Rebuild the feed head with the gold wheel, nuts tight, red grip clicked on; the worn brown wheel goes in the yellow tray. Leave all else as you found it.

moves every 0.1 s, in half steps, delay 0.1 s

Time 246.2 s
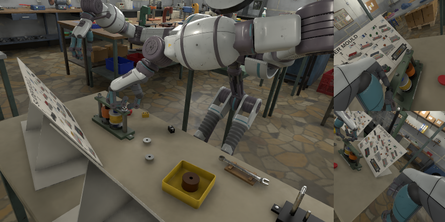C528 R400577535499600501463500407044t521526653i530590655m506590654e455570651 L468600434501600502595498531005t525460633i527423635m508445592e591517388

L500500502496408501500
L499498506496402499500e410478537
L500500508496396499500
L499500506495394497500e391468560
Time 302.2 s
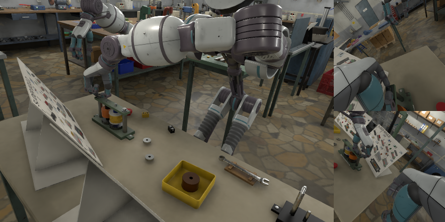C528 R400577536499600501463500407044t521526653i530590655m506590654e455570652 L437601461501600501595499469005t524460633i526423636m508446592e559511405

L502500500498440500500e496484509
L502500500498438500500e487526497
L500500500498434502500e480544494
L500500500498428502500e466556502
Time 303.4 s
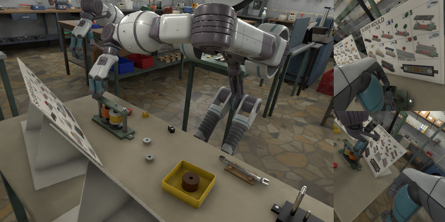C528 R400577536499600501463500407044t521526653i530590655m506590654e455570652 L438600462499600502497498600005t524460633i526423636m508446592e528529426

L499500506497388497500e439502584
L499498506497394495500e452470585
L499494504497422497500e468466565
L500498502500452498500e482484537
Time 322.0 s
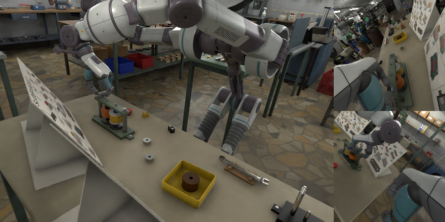C528 R400577536499600501463500407044t521526653i530590655m506590654e455570651 L438600463500600500407500536005t524460633i526423635m509446592e515509460

hold
Lt500497501i500503501
Lt500495501i500504501
Li501505500
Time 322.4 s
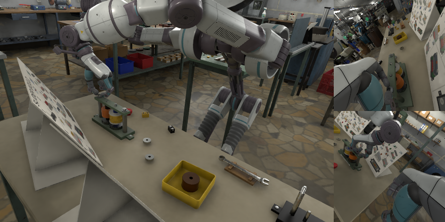C528 R400577536499600501463500407044t521526653i530590655m506590654e455570651 L438600463500600500407500537003t524459633i526425636m509446592e515509459

Lt500496500i501506500
Lt500501499i500501499
Lt501498498i501503498m500500499
L498502500t501497498m500500497
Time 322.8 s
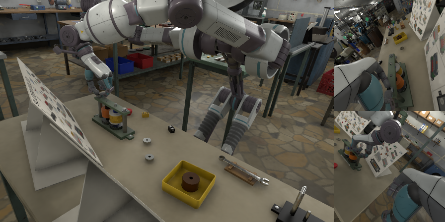C528 R400577536499600501463500407044t521526653i530590655m506590654e455570651 L438600463500600500407500537000t524456633i527428635m509446592e515509459

Lt501496499i501504499
L500502498500522500500m500500497e506498488
L502504498500560500500e519506450
L502506498502592500500i500504498e528522416
L501508496502606500500e539542391
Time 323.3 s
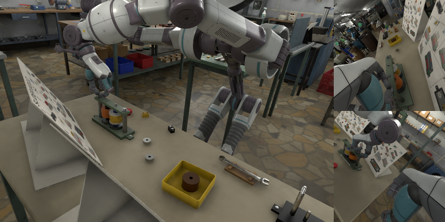C528 R400577536499600501463500407044t521526653i530590655m506590654e455571651 L438600463500600500416500554000t524456633i527428636m509446589e517509455

L501508496500612502500e545558381
L500506498500614502500e556576375
L499506496500612502500e561580381
L497506497500612502500t501496499i501505498m500500498
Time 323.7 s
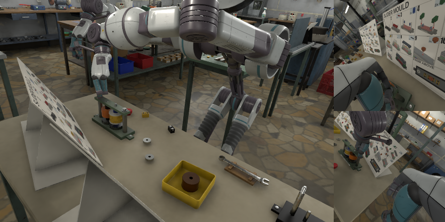C528 R400577536499600501463500407044t521526653i530590655m506590654e455571651 L438600462501600500491500600000t524456633i527428635m509446588e530524425

L497506497500612502500e579528406
L497504497500612502500
L497506497502610500500t501494498i501506498m500500499
L497506497502608500500e584522428
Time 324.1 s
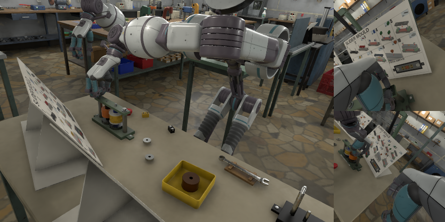C528 R400577536499600500463500407044t521526653i530590655m506590654e455571651 L438600461501600500559500581000t524456633i527428635m509446587e542527412

L498506498502600502500
L498506498502590502500t502493497i501507497m500500498
L498506498504580501500e543532466
L498506498504572501500t502492496i502508496m500500498
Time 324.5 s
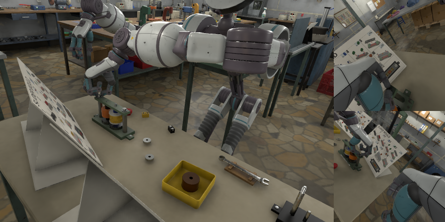C528 R400577536499600501463500407044t521526653i530590655m506590654e455571651 L437600461501600499598499521000t524456633i527429636m509446586e556532400

L498506498502566502500
L498506498502560500500t502490495i502509495m500500499
L498506500502560500500
L498506500502562500500t501489495i501510495m500499498
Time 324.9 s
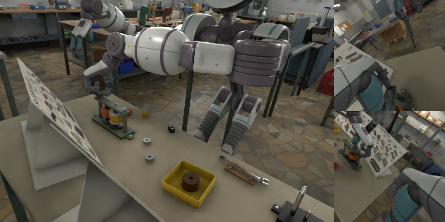C528 R400577536499600501463500407044t521526653i530590655m506590654e455570652 L437600461500600499596499472000t524456633i528429635m509445584e560538396

L498506500502564500500
L498506500502568500500e469554515
L498506500502576500500t502488494i502512494m500500499
L498508500500582498500e443546538
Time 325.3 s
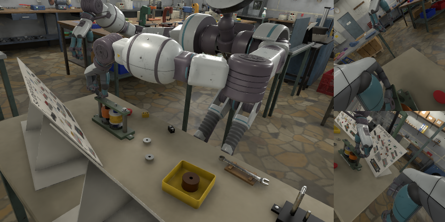C528 R400577536499600501463500407044t521526653i530590655m506590654e455571651 L436600461500600500568500427000t524456633i527428635m509445582e554552399

L498508500500590498500t502487493m500500498e430520551
L498508502500600498500t502486493i503513493e413510569
L498508502500608498500e406502583
L498508502500612498500e401496596
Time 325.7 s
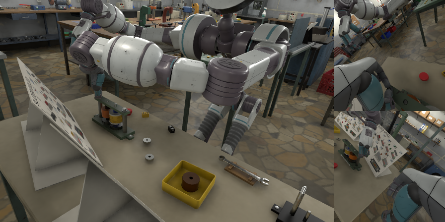C528 R400576536499600501463500407044t521526653i530590655m506590654e455570651 L436600462499600500516500401000t524456633i527428635m509445580e543555408

L501508504498612498500e404488602
L500506502497612497500e417480605
L502506502497596497500
L500506500497554497500
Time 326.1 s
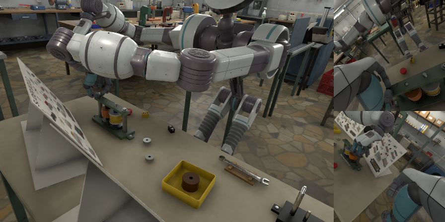C528 R400577536499600501463501407044t521526653i530590655m506590654e455570651 L436600463499600502439501421000t524456633i529428635m509445580e524553427

L500506500
hold
L500506498498500500500
hold
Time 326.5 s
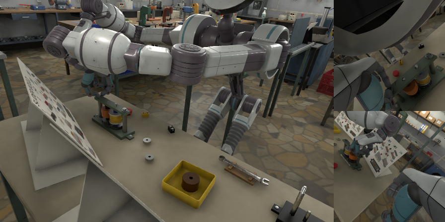C528 R400577535499600501463500407044t521526653i530590655m506590654e455571651 L437600463500600501422501438000t524456633i529428635m509445580e519552434

hold
L500502498t501492496i500508496m500500499e500490500
L500500498500492500500t500499499i500502499m500500499e506484492
L500500498500454500500t500501500i500499500m500500501e528496461
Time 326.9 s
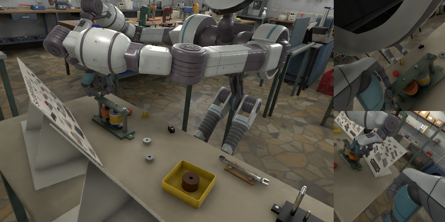C528 R400577536499600501463500407044t521526653i530590655m506590654e455570651 L437600463500600500422500437000t524456633i528428636m509445579e520550433

L497502497500412500500m500500501
L498502492500390500500t500501500i500498500e580518402
L500500492502386502500t500502500i500498500e597510394
L503500495503388503500t500504500i500496500e600502399
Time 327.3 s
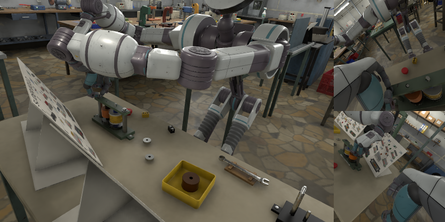C528 R400577536499600501463500407044t521526653i530590655m506590654e455571651 L436600462501600498464499407001t524457633i529427636m509445580e529552421

L501500496503392503500t500503500
L502498498505402503500i500497500e588476429
L502500498505412505500i499499500m500501506
L503498497503418505500m500501509
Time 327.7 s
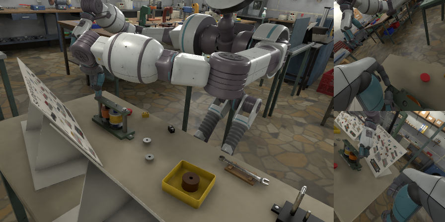C528 R400577535499600501463500407044t521526653i530590655m506590654e455571651 L436601461502600498540498408006t524460633i529423636m509445580e547549404

L504500499503424503500i498501500m500501509e553438472
L504498499501432504500m499500506
L502498500501436504500m499500504
L502498502501452504500e517438502
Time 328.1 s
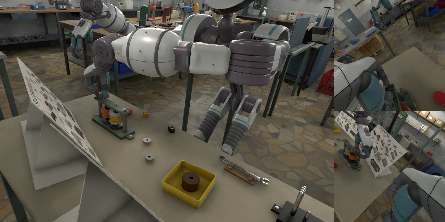C528 R400577535499600501463500407044t521526653i530590655m506590654e455571651 L437601461502600499583498444005t524460633i527423635m509446590e558536398

L502500500500476502500
hold
hold
Lm500500501
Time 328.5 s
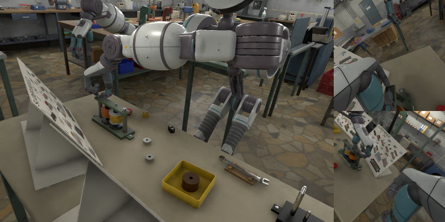C528 R400577536499600501463500407044t521526653i530590655m506590654e455570651 L437600461501600500593499463005t524460633i526423635m508446592e560528398

Lt500497500i500504500
L500498500t500495500i500505500
L498498500i500505500
L498498500500504500500t500497501i500500499
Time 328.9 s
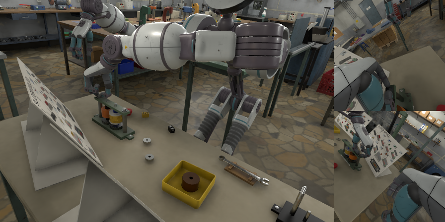C528 R400577536499600501463500407044t521526653i530590655m506590654e455570651 L437600461500600500593500463000t524457633i527427636m508446593e560528399

L500500500500526500500t500502500i500501499
L498502500500550500500t501499498i501504498m500500499
L498506498500564500500t501498498m500500497e478572501
L498506500502570500500m500500497
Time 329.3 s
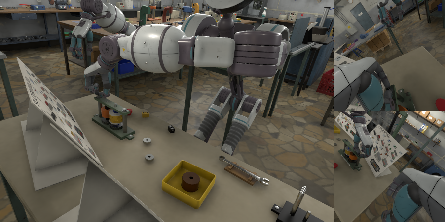C528 R400577536499600501463500407044t521526653i530590655m506590654e455570651 L437600461500600500581500442000t524457633i527428635m508446592e557538398

L498506500502576498500m500500497
L498508502500582498500t500497499i500505499m500500497e441560536
L498508502500592498500t500496498i501505498m500500497e424542554
L498508502500600498500i501506498m500500497e412528571
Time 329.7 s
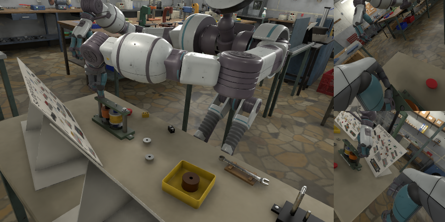C528 R400577536499600501463500407044t521526653i530590655m506590654e455571651 L436600462499600500536500407000t524457633i527428635m508446588e546551405

L498506502500572498500t500495498i501507497
L500506500500530498500
Lt500494498i501507497m500499498
L502504498
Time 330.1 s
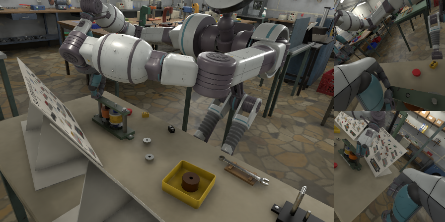C528 R400577536499600501463500407044t521526653i530590655m506590654e455570651 L436600462499600501496501400000t524456632i527428635m508446586e538553412

hold
Lt501498499i501503498m500501500
Lt500501500i500500499m500501501
Li500499500
Lt500502500m500500501
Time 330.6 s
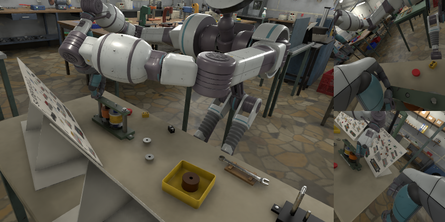C528 R400577536499600501463500407044t521526653i530590655m506590654e455570651 L436601462500600501496501400000t524457632i527428635m508446585e538552412

Li500499500
Lt500503500i499497500
Lt500504500i499494500
Lt500502500i499494501
Lt500501500i499495501
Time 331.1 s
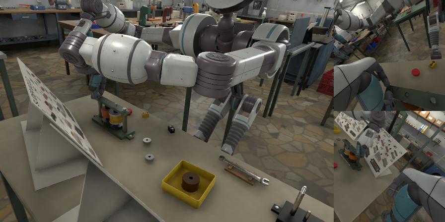C528 R400577535499600501463500407044t521526653i530590655m506590654e455570651 L436601462500600501496501400007t524461632i526422635m508446586e538553412

Lt500501501i500498501m500500503
L500492500i500501500m500500505
L500482500i500501500m500500505
L504464499500494500500m500500504
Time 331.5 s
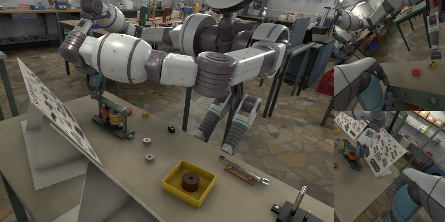C528 R400577536499600501463500407044t521526653i530590655m506590654e455570651 L436599462500600501496501400008t524462633i526421636m508446590e538552412

L509450496500486502500e518472481
L526454486500468502500e551470455
L544470476500448500500e589478431
L555484469502436500500e604476425
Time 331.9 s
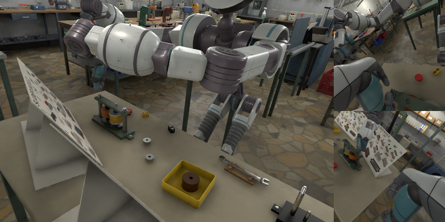C528 R400577536499600501463500407044t521526653i530590655m506590654e455571651 L441591460499600499519500402008t524462633i526421636m508446592e548546404

L556488467502434502500m500500501e613470429
L555484469502434502500e610460442
L555490471502434502500e606460451
L551486472500434502500e603442464
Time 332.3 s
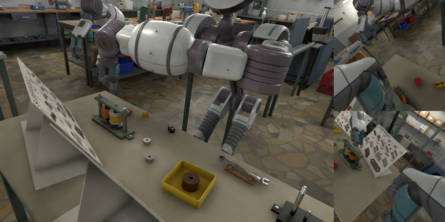C528 R400576535499600500463500407044t521526653i530590655m506590654e455570652 L452587453499600499563500422008t524462633i526421636m508446593e571537391

L555494471502436500500e596442472
L553484472502436502500e589428484
L553488472500434500500e580428492
L553488472500434500500e571434498
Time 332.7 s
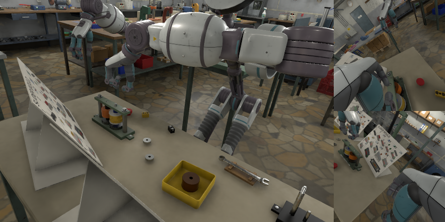C528 R400577535499600501463500407044t521526653i530590655m506590654e455571651 L464585447500600500592500461008t524462633i526421636m508446593e589523387

L553488472500436500500e564442502
L553488470500436500500e557446506
L551486470500434500500
L551488470500434500500
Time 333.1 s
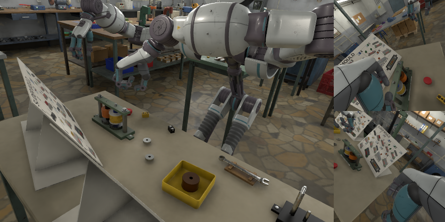C528 R400577536499600501463500407044t521526653i530590655m506590654e455571651 L475583441500600500600500508008t524462633i526421636m508446593e602512388

L551488472500434498500e527466508
L549490472500438498500e517464512
L544490476498444498500e511466512
L533492482498458498500e505484505
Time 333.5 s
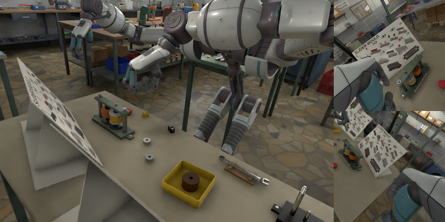C528 R400577536499600501463500407044t521526653i530590655m506590654e455570651 L485581435499600501589500546008t524462633i526421636m508446593e607507389

L520494487500474498500e498500500
L508500492499486496500e494502499
Le494502499
hold
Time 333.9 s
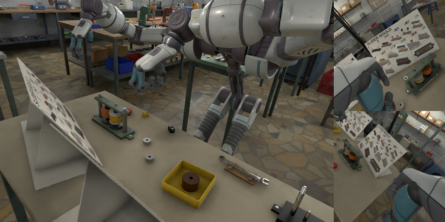C528 R400577535499600501463500407044t521526653i530590655m506590654e455570651 L488580433500600501579500561008t524462633i526421636m508446593e608506390

hold
hold
Rt511506501i501510500m500503501
Rt544525494i502534498m499520505 L500500500
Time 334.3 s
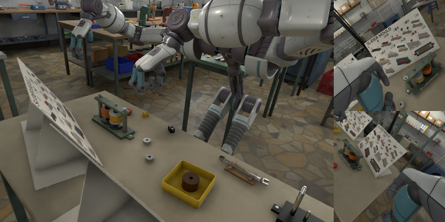C528 R400577536499600501463500407045t524527654i530593655m506591655e455571651 L488580433500600500579500561008t524462633i526421636m508446593e607506390

Rt562550477i505564483m499556500
Rt552570456i507569469m500576485
Rt513576445i505545474m501572468
Rt484556458
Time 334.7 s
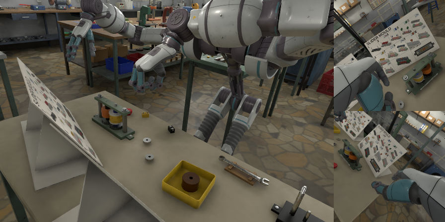C528 R400577535499600501463500407050t593599612i536668629m506670643e455571651 L488580433500600500579500561008t524462633i526421636m508446593e607506390

Rt488525480i501509491m501513489
Rt492505498i498497503m500495505
Rt498486510i490464525m499454525
Rt488469516i488422535m500397510
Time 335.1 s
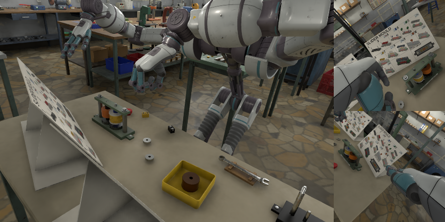C528 R400577536499600501463500407025t575622597i533664634m506671642e455571651 L488580433500600500579500561008t524462633i526421636m508446593e607506390

Rt475453512i492407523m502385466
Rt460445497i498428505m503423442
Ri501462496
Rt482478494i500487497
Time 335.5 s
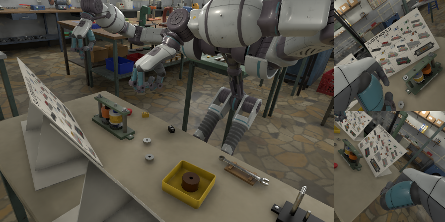C528 R400577536499600501463500407000t544569606i525572657m508556605e455571651 L488580433500600500579500561008t524462633i526421636m508446593e607506390

Rt494496496i501495499m500499493
Rt496497497i501494499m500500495
B495504500
Rt498498499i500498499 B483511501
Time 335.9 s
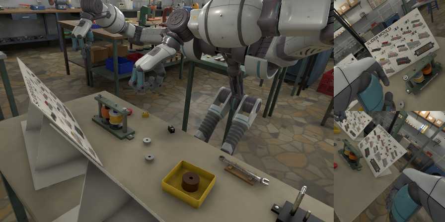C528 R400577536499600501463500407000t530556600i526562654m508555593e455571651 L489580433501600500579499561008t524462633i526421636m508446593e608506390

Ri500498499 B470519501
Ri500499500 B459525501
Ri501497499 B453529502
Ri500498500 B453529502
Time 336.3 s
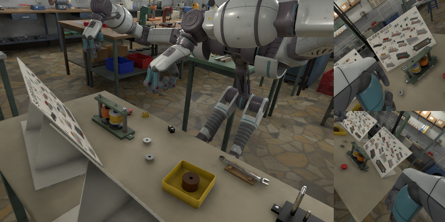C528 R416577539499600501463501407000t530555600i526560654m508555593e467570654 L504580437501600500579499561008t524462633i526421636m508446593e620506393

Ri500498499 B458526502
Ri500501500 B467521501
B479513501
Ri500499500
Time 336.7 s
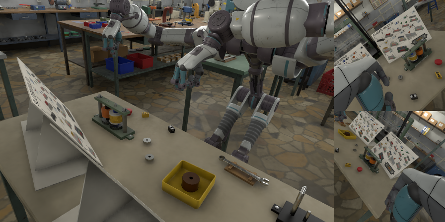C528 R437576544498600501464500407000t530555600i526559653m508555593e489571660 L526579442500600500579500562008t524462633i526421636m508446593e644506400

hold
hold
Ri500501500
hold
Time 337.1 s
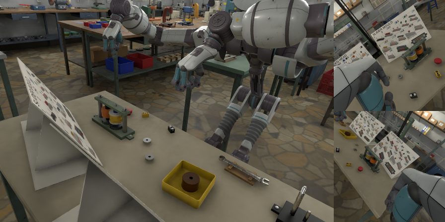C528 R434577544499600501464501407000t530555600i526558653m508555593e489571660 L524580442501600500579499562008t524462633i526421636m508446593e643506400

Ri500499500
Ri500499500
Ri500499500
Ri500501500
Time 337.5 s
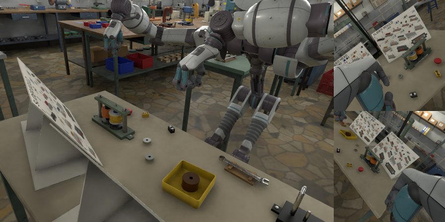C528 R436577544499600501464500407000t530555600i526559654m508555593e489571660 L525580442500600500579500562008t524462633i526421636m508446593e644506400

hold
Lt500501501i500499500
R500500492i500501500 L507500494t500501500
R499502480 L513502485
